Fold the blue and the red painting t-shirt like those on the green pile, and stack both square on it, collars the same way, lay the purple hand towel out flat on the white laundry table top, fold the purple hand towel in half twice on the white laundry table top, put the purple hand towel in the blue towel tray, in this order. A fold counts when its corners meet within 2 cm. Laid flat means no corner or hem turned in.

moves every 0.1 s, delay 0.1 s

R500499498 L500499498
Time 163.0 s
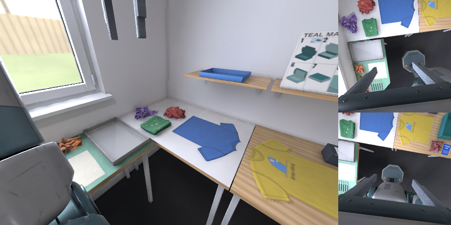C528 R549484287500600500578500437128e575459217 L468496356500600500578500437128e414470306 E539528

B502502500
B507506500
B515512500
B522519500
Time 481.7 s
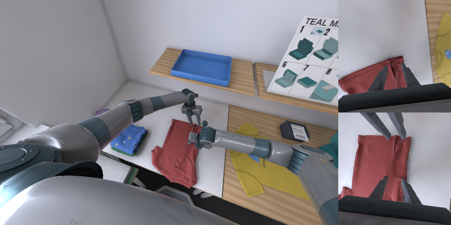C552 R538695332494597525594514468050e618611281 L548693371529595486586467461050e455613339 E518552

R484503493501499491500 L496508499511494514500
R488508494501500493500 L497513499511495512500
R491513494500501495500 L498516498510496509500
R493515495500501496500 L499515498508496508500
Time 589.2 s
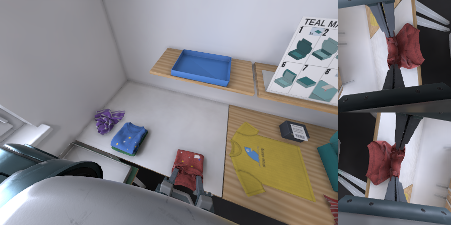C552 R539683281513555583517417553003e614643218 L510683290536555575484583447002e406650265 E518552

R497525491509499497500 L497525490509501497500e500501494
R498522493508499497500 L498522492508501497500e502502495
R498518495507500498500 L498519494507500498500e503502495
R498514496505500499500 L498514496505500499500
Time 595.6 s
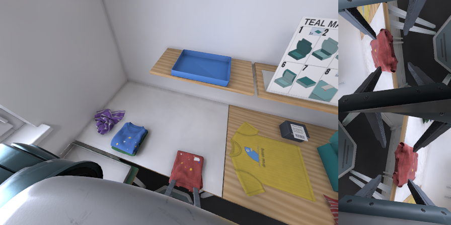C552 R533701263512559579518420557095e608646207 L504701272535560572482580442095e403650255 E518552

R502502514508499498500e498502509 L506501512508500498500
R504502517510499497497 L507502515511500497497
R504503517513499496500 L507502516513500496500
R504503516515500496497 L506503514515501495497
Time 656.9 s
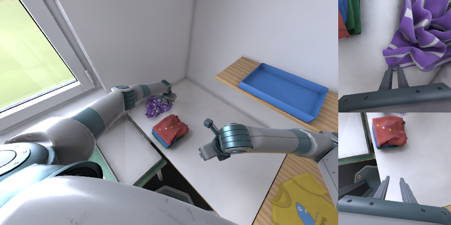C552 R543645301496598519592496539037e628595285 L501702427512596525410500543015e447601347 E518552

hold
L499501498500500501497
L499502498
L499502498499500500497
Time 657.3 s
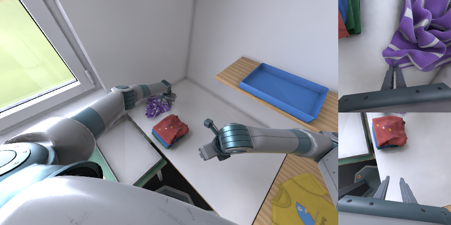C552 R543645301496598519592496539037e628595285 L501702427512596525410500543007e447601347 E518552

hold
L499502498500500500500
hold
hold
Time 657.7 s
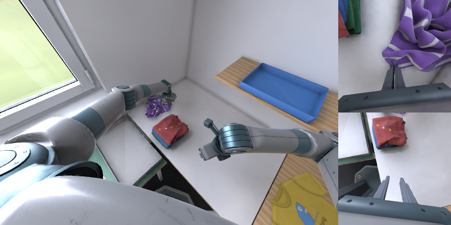C552 R543645301496598519592496539037e628595285 L501702427512596525410501543004e448601347 E518552

L499502498500500500490
hold
hold
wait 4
L498494498
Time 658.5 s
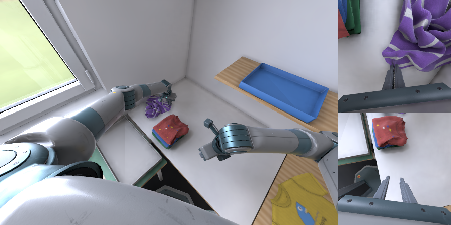C552 R543645301496598519592496539037e628595285 L501702427513596525410501543004e447601347 E518552

L497490497
L497485498
L497482498499499500500
L498480498
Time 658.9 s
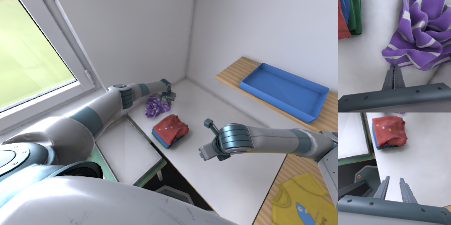C552 R543645300496598519592496539037e628595284 L500699427512596525410500543004e444600347 E518552

L498480497
L498478497
L498476498499499501500
L497474498
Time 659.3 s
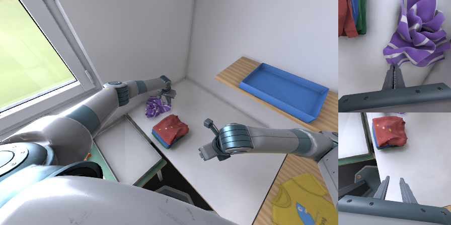C552 R543645300496598519592496539037e628595285 L499693427512596524409500542004e440597349 E518552

L497472498
L497470497499499500500
L496466497499499500500
L496464496498498500500
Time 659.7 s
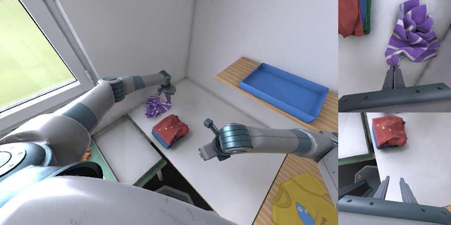C552 R543645300496598519592496539037e628595285 L498683426511597524409500541004e436592351 E518552

L496461496
L497458497499498500500e490477507
L497456496499497500500
L497453496499496500500
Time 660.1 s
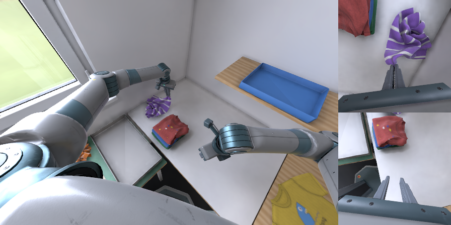C552 R543645300496598519592496539037e628595285 L497671425510597523408501539004e431586352 E518552

L497450495499496499500
L497448495500495498500
L497445495500495497500
L497444495500494498500
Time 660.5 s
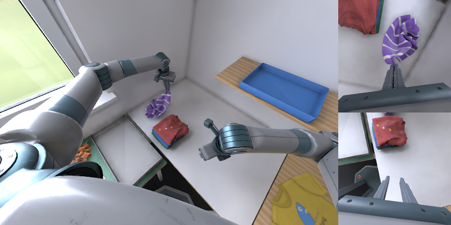C552 R543645300496598519592496539037e628595285 L496654424511597523406502535004e425578354 E518552

L497442495500494498500
L497442495500494498500
L497441494499494498500e493471503
L498441494499494497500
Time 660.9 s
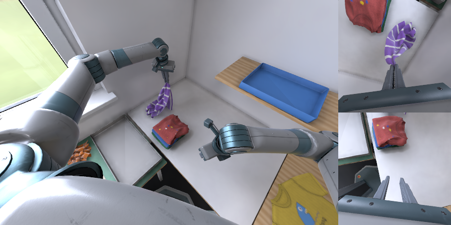C552 R543645300496598519592496539037e628595285 L495635423512596524404504529004e420570355 E518552

L498440495500494497500
L498441495500494497500
L498441495500494498500
L499442495500493497500
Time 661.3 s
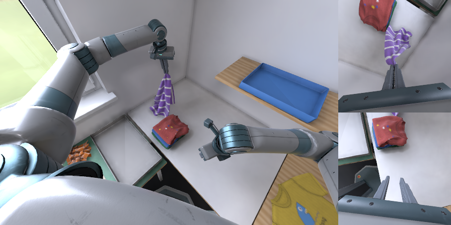C552 R543645300496598519592496539037e628595285 L495616422513596525403508522004e417560355 E518552

L500444495500493495500
L501446494501492494500
L502447494501491493500
L503450493501491493500e497478499
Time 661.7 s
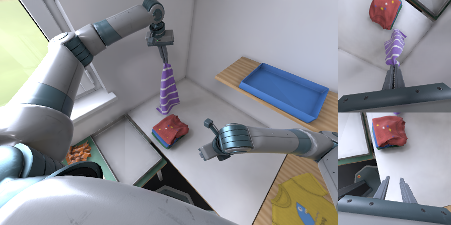C552 R543645300496598519592496539037e628595285 L495597421516595527402513514003e415553355 E518552

L504452493501492492500
L505455492501493493500
L504458492501493493500
L505460493501493494500
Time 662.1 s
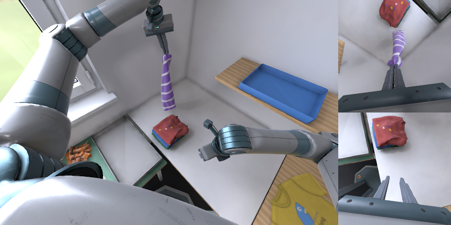C552 R543647300496598519592496539037e628596284 L496583419522593530402521505003e413547355 E518552

L504463493501494495500
L505466493501494495500
L504468493501495495500
L504471494500495496500
